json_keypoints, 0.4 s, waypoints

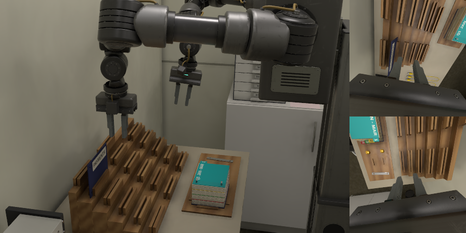R 416 -203 259, 13 8 -99, 97 18 15, 28. L 535 145 276, 0 0 -100, -100 -1 0, 28. Base. Camera 101 1290 830, 21 -90 -38, -98 -22 0
{"right": {"points": [399.9, -212.8, 377.9, 392.6, -207.0, 256.0, 439.0, -198.5, 262.9]}, "left": {"points": [534.9, 144.9, 396.0, 510.7, 144.3, 276.1, 559.0, 144.8, 276.0]}, "base": [0.0, 0.0, 0.000]}

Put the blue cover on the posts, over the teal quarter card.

{"right": {"points": [400.3, -213.0, 377.9, 392.9, -207.1, 255.9, 439.4, -198.6, 262.9]}, "left": {"points": [584.8, 160.6, 370.0, 561.2, 160.0, 249.9, 609.5, 160.9, 250.1]}}
